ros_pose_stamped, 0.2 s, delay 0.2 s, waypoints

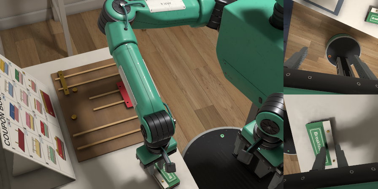R 544 59 46, 0 -1 -100, 100 -3 0, 23. L 401 280 233, 0 0 -100, 0 -100 0, 110. Base. Camera 905 539 1059, -36 -56 -75, -84 54 0
right_pose: {position: {x: 0.5438, y: 0.0586, z: 0.0463}, orientation: {x: 0.716, y: 0.698, z: -0.004, w: 0.001}}
right_gripper: {position: 0.0234}
left_pose: {position: {x: 0.4009, y: 0.2797, z: 0.2328}, orientation: {x: 1.000, y: 0.000, z: -0.001, w: 0.000}}
left_gripper: {position: 0.1100}
base: {forward: 0.0000, left: 0.0000, turn_left: 0.000}

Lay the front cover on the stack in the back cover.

right_pose: {position: {x: 0.5417, y: 0.0375, z: 0.0642}, orientation: {x: 0.715, y: 0.699, z: -0.003, w: 0.001}}
right_gripper: {position: 0.0582}
left_pose: {position: {x: 0.4008, y: 0.2796, z: 0.2328}, orientation: {x: 1.000, y: 0.000, z: -0.001, w: 0.000}}
base: {forward: -0.0002, left: 0.0002, turn_left: 0.000}
